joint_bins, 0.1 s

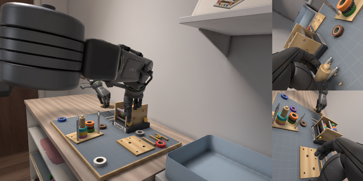R joints 109 92 -116 120 103 -51 -31, 409 -323 191, 0 0 -100, 62 78 0, 53, tips 12 6 105, 20 72 105, 6 72 105, -8 34 55, -18 33 50. L joints 76 36 -95 75 115 -42 -73, 595 107 93, 25 -4 -97, 0 100 -4, 19, tips 13 -23 104, 20 -55 105, 6 -55 105, -8 -34 49, -18 -34 44. Torso joints 728. Base. Camera 19 -768 401, 67 71 -20, 73 -68 6

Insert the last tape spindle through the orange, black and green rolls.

128 128 128 128 128 128 128 169 128 128 128 128 128 128 128 128 128 128 128 128 128 128 128 135 128 127 132 135 121 143 11 128 127 128 128 128 128 128 129 128 128 128 128 128 128 128 128 128 128 128
